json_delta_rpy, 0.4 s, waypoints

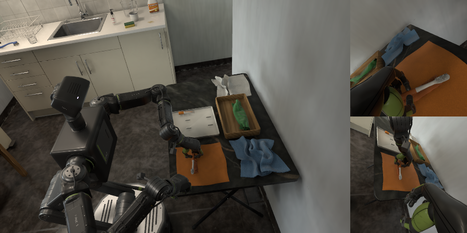R 429 -228 119, 0 0 -100, 58 81 0, 28, tips 15 25 125, 24 68 126, 6 68 125, -10 40 66, -21 39 59. L 498 25 23, 0 0 -100, -100 -3 0, 3, tips 17 -32 107, 20 -54 108, 7 -45 63, -10 -43 56, -22 -42 51. Base. Camera 546 -771 1029, -10 74 -66, 99 0 -15

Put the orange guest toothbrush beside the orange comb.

{"right": {"position": {"x": 0.1, "y": 0.5, "z": 0.2}, "rotation": {"roll": 0.0, "pitch": 0.0, "yaw": -0.2}, "thumb": {"thumb_x": -0.3, "thumb_y": -0.9, "thumb_z": 0.1}, "index": {"index_x": 0.0, "index_y": -0.2, "index_z": 0.0}, "middle": {"middle_x": 0.0, "middle_y": 0.0, "middle_z": 0.4}, "ring": {"ring_x": 0.0, "ring_y": 0.1, "ring_z": -0.5}, "little": {"little_x": 0.7, "little_y": 0.4, "little_z": -0.3}}, "left": {"position": {"x": -0.6, "y": -0.6, "z": -14.8}, "rotation": {"roll": 0.1, "pitch": 0.0, "yaw": 0.1}, "grip": 0.00, "thumb": {"thumb_x": -0.2, "thumb_y": -2.2, "thumb_z": -2.0}, "index": {"index_x": -0.4, "index_y": 5.9, "index_z": -3.6}, "middle": {"middle_x": 0.0, "middle_y": 0.0, "middle_z": -0.1}, "ring": {"ring_x": -0.1, "ring_y": 0.5, "ring_z": 0.2}, "little": {"little_x": 0.9, "little_y": 0.9, "little_z": -0.1}}, "base": {"forward": 0.0, "left": -0.5, "turn_left": 0.0}}
